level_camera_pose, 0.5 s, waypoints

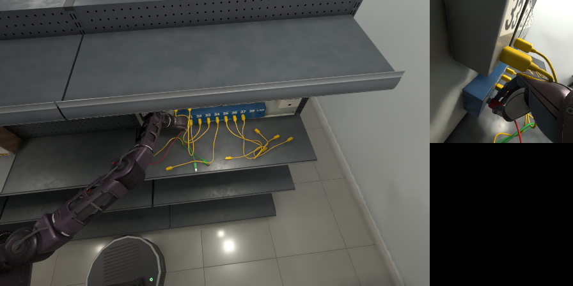R -166 855 606, -7 93 36, 99 1 15, 10, tips 12 27 104, 19 48 105, 2 51 106, -11 43 102, -23 43 92. Base. Camera 2001, -1 87 50, 100 1 0
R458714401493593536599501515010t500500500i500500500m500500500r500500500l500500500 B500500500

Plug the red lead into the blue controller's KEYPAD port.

R457715403493593536599501516000t505534483i497481491m502487494r501495497
